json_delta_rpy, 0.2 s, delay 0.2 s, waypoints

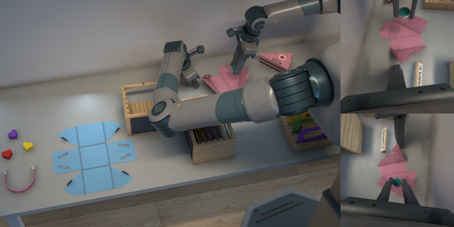R 575 84 88, 5 19 -98, 96 -28 0, 34. L 610 239 22, 2 -37 -93, -100 -6 0, 0. Base. Camera -622 918 1658, 55 -26 -79, -41 -91 0

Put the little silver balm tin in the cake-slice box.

{"right": {"position": {"x": 15.7, "y": -0.2, "z": -2.6}, "rotation": {"roll": 0.1, "pitch": -0.4, "yaw": 0.3}, "grip": 0.19}, "left": {"position": {"x": -0.4, "y": -0.5, "z": 0.8}}, "base": {"forward": -0.3, "left": 0.1, "turn_left": 0.0}}
